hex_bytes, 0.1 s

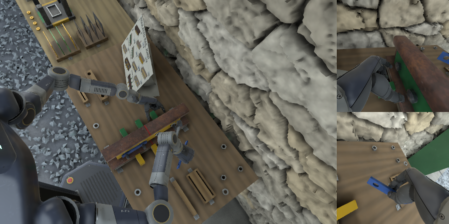R 151 1152 271, -9 99 7, 94 11 -33, 0, tips 15 39 124, 23 54 126, 5 54 125, -10 43 56, -22 42 51. L 11 1194 503, 39 71 -59, -83 0 -55, 58, tips 15 3 125, 15 -96 126, 6 -43 74, -10 -40 66, -21 -39 59. Base. Camera 1286, 6 91 40, 100 -7 0

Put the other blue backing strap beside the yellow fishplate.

8937297C781881F954FFF80080080080080080080080080080080080080080080080080080080080080064D800800800800800800800800800800800800800800800800800800
